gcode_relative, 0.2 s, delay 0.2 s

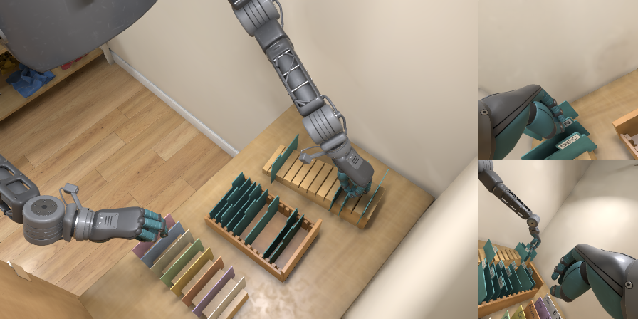R 332 -178 300, 36 35 -86, 61 61 50, 10, tips 15 34 124, 24 59 125, 6 59 126, -10 40 66. L 557 250 166, 6 1 -100, -99 -16 -6, 0, tips 15 -41 124, 23 -54 125, 7 -54 125, -10 -40 64. Base. Camera 693 -222 1063, -40 33 -86, 71 70 -7

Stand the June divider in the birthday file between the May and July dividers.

T1 G91 G1 X0.0 Y0.0 Z0.0 A0.0 B0.0 C0.0 S9.4
T2 G91 G1 X-0.3 Y-0.2 Z28.7
T2 M100 (ring) 0.0 0.0 -1.7
